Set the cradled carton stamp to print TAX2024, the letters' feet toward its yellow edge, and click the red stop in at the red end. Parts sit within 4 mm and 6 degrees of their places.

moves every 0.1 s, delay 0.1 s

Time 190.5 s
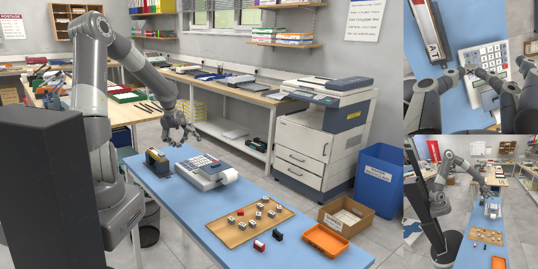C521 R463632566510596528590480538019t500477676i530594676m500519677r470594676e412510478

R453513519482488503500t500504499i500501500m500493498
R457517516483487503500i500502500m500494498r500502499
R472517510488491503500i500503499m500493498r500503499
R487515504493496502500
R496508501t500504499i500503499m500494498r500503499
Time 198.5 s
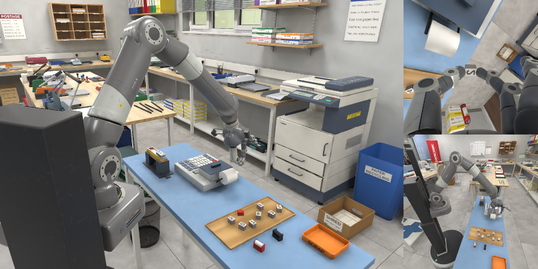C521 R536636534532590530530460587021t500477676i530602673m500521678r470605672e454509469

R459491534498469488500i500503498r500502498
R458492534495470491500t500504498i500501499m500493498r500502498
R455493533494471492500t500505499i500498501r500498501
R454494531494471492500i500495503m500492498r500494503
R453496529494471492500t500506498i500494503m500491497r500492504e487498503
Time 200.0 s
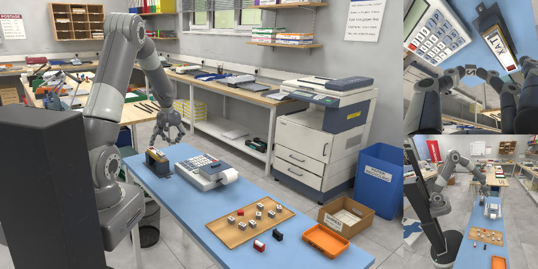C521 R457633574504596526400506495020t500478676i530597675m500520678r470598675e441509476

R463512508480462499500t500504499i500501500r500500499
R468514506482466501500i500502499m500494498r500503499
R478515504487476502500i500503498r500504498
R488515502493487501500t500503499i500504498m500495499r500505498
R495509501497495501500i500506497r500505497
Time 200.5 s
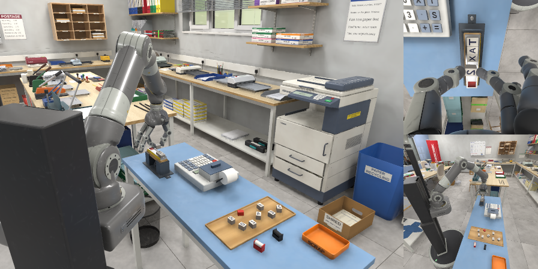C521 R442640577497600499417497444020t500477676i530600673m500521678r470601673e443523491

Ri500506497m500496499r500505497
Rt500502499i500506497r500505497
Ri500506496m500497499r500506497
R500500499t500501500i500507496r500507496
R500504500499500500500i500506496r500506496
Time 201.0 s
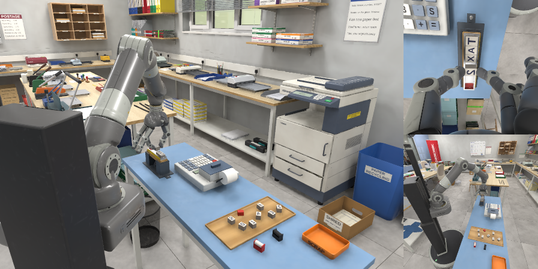C521 R441641577497600498418496443021t500477676i530609668m500521678r470610668e443523492

R501507500t500503499m500496498
R501508500i500501499m500496499
R500507500
R500507500t500504499i500499501m500495499r500499501
R500507500i500496502m500493498r500496503
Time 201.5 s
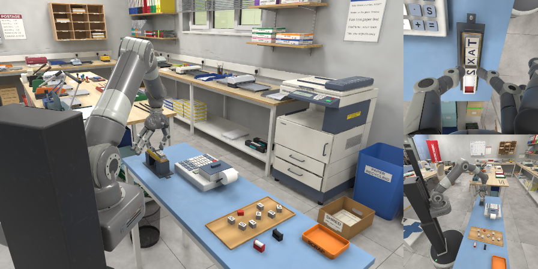C521 R441645577497600497418496443021t500477676i530613666m500521678r470613666e443526494

R501506499i500495503m500494498r500495503
R501504499t500503499m500495498
Ri500500501r500499500
Rt500502499i500502499m500497499r500502499
Rt500503499m500495499
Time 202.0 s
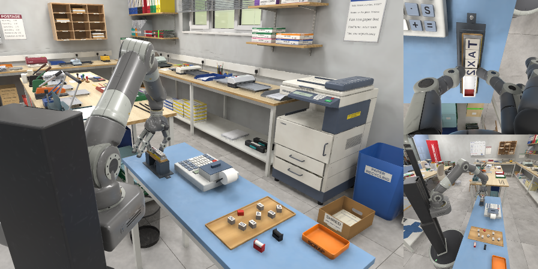C521 R442647576497600497418496443021t500477676i530610668m500521678r470610668e444526494

Rt500504499i500499500m500493498r500500501
Rt500506498i500496502m500491497r500495503
Ri500493504r500494504
R501501499t500504499m500494498r500497502
Rt500501500i500501500m500498500r500502499
R501501499t500499500i500505497m500501500r500504497
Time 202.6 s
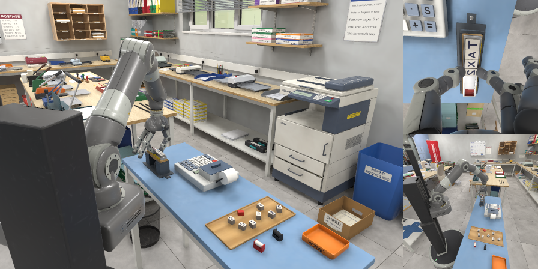C521 R442647576497600497418496443021t500477676i530605671m500521678r470607671e444526494

Rt500497500m500502500
R500499500t500496500m500503500
R500491500t500496500m500504500
R502482499i500502499m500503500r500503499
R511475495500504500500t500498500i500508494r500508494
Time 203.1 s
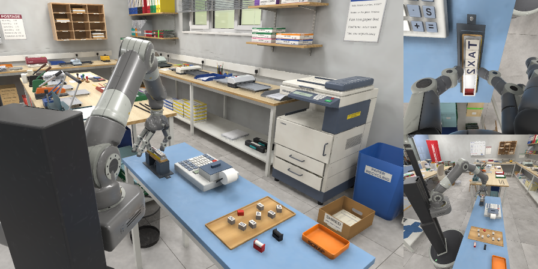C521 R442643576497600497418496443029t500473676i530610668m500525678r470611668e444524492

R522473490500508500500i500511492r500510492
R536478483501512499500i500511492r500506495
R547484477504515499500i500508494m500501500
R551489472509516498500i500504496r500505496
R550492468512515497500i500502498r500505496
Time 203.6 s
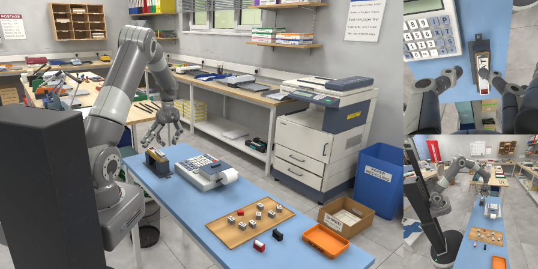C521 R463633566499600505407501464031t500472676i530623659m500526678r470617664e448513479

R547494466514513496500r500505496
R547495465515513494500r500505496
R546497462514512493500r500505495
R544499460513511494500
R543500458509511495500r500504496
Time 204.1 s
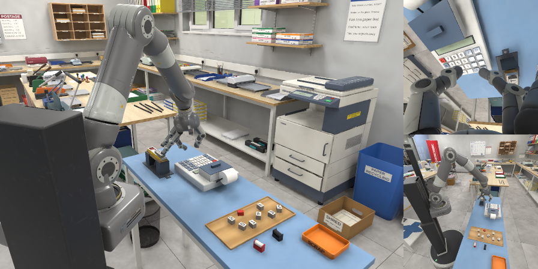C521 R489630546513594530402517490032t500472676i530625657m500526678r470621660e449501457

R541501457505512496500r500503497
R538502457502512498500r500503497
R537503455500511499500
R535504453500511499500r500503497
R533505451500512500500r500503497e501497489
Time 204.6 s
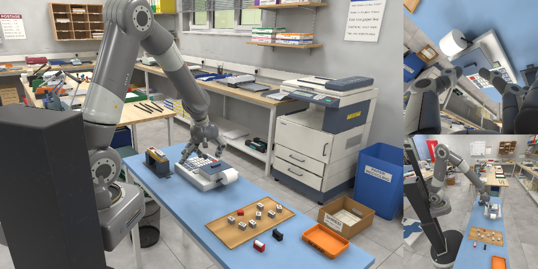C521 R511632522524592531403521513032t500472676i530625657m500526678r470619662e451498446

R530506450499512500500r500503497e501498490
R527508449499512500500r500506495
R525510448498513501500r500507494
R522512447497514503500r500508493
R519515448495514507500r500503497
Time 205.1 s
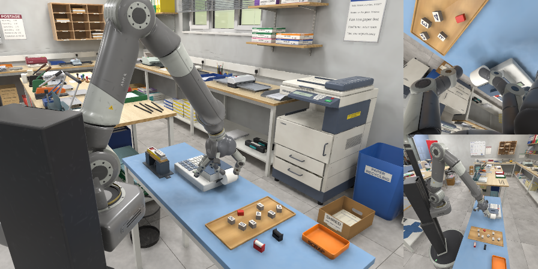C521 R525637493528593523408519535032t500472676i530625657m500526678r470624658e454497440

R518518448494515511500
R516522449493516514500
R512526452493517515500
R509533460494516515500
R506537468495513513500
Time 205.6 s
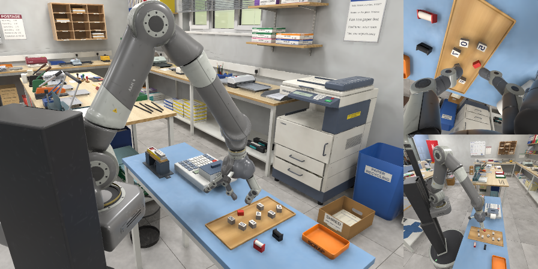C521 R532650466507600507420502560032t500472676i530625657m500526678r470624657e470504440

R504531481496508509500
R501520493497504506500
R500510499
R500503500
hold
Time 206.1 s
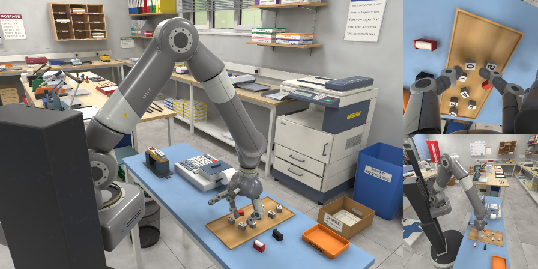C521 R533661461497600502426496567032t500472676i530624657m500526678r470624657e480511443

hold
R500506500500499500500t500501500
R501513500t500504499i500499501m500495499r500499501
R501513500t500501500i500501500m500498500r500501500
R500510500t500504499i500498501m500494499r500498501
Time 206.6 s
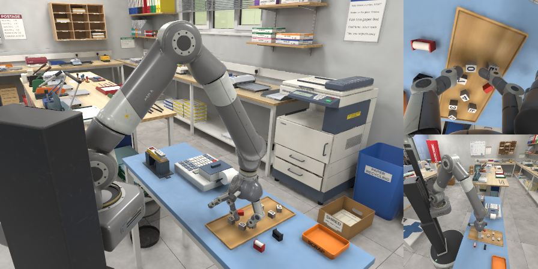C521 R534665460497600502425496566027t500474676i530625657m500524677r470625657e483513444

R499507500t500499500i500500499m500501501r500500499
R499505500t500503500m500498500
R500503500t500503499i500503497m500497499r500503497
Rt500510497i500502499m500485495r500502499
Rt500502499i500505496m500496499r500505496
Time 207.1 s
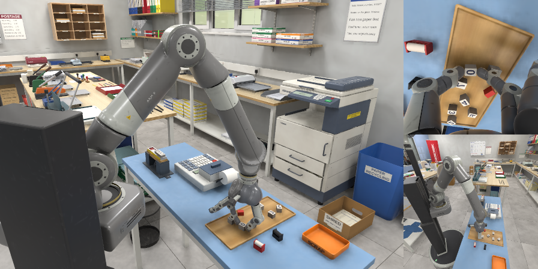C521 R534667460497600502425497566021t500477675i530620661m500520677r470620661e484515444

Rt500509498i500502498m500487496r500502498
Rt500515494i500496503m500477490r500496503
R499498500t500517494i500492506m500475490r500492506
R499491500t500516494i500492506m500477490r500492506
R500481501t500514495i500492506m500479492r500492506
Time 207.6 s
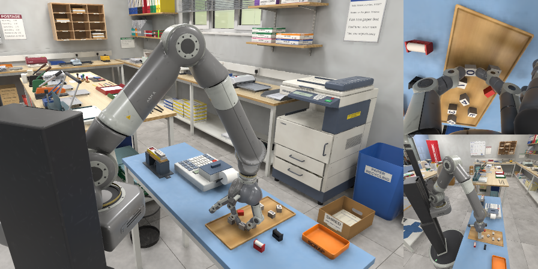C521 R533665460497600502425497566018t500478675i530616664m500519677r470616664e483514444

R500470505500502500500t500512496i500492505m500481493r500492505
R499463511500506500500t500511496i500492505m500483493r500492505
R497462524501513498500i500492505m500484494r500492505
R495465536502519496500t500510497i500492505r500492505
R491470544505522493500i500492505m500485495r500492505
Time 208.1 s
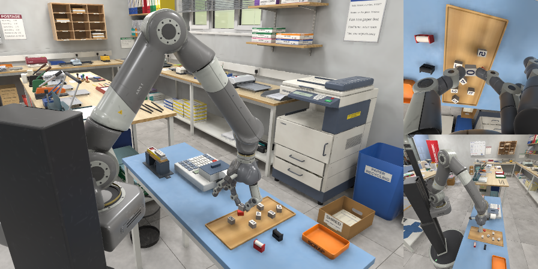C521 R532647471502600504438498579019t500478675i530604672m500519677r470604672e469505444

R488476547508521490500t500509497i500493503m500486495r500493503
R485480548512519489500
R483484550515518489500t500508497i500497501m500487495r500497501
R480487550516517491500i500497501m500488496r500497501
R478489549516515494500i500498501
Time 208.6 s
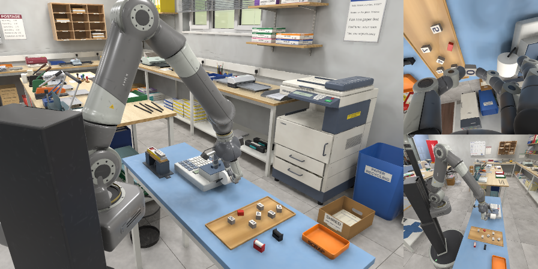C521 R524636498525594522470486594019t500478675i530596675m500520677r470596675e452498446

R476490549515514498500t500507498
R474492549513513502500m500489496
R471494549511512505500
R469494549509512508500
R467495546508512509500e485503519
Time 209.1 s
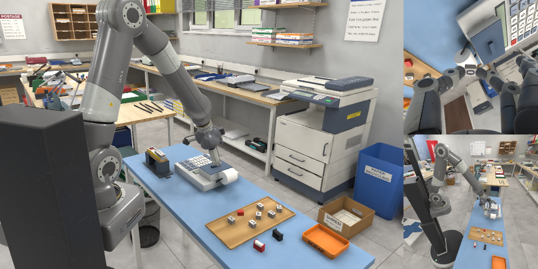C521 R509632526528589535497464593020t500477675i530595676m500520677r470594676e443498452

R465496545507512509500t500507498m500490497
R463498544507511509500
R462499541507511509500
R460499539506511510500
R457500538505511510500t500505498m500491497
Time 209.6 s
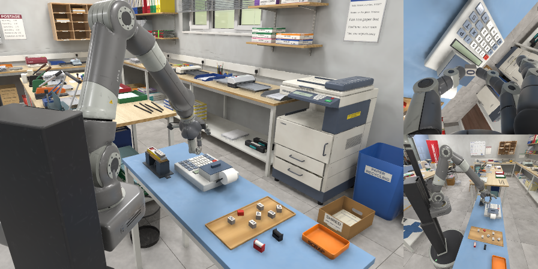C521 R488631549520589541525455586020t500477675i530595676m500520678r470594676e434500462

R456501537503512511500m500492497
R456502535500513512500
R455503533496513512500e475514525
R454504531491514512500t500506498m500491497e475518528
R454506529488516511500m500490496
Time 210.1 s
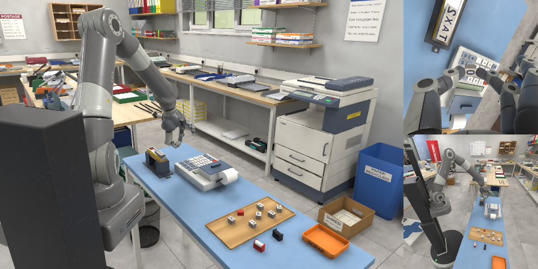C521 R463632568510594532556468577020t500477675i530595676m500520677r470594676e421507476

R454508528485518510500t500507498
R454511525485519508500m500489496
R459515521486518506500t500508498
R471516513490513503500m500488496
R485514507494507501500
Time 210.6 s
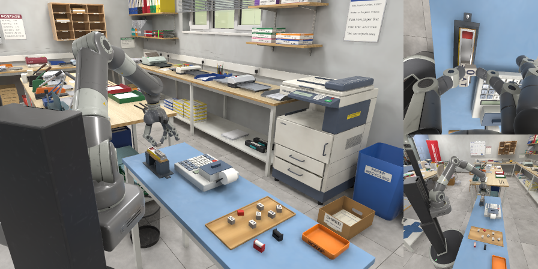C521 R440639580504600505581494558019t500477675i530595676m500520677r470594676e408525494

R494508502497502501500m500489496
Rt500506498m500490497
Rm500491497
R500499500t500505498
R500500500m500492498
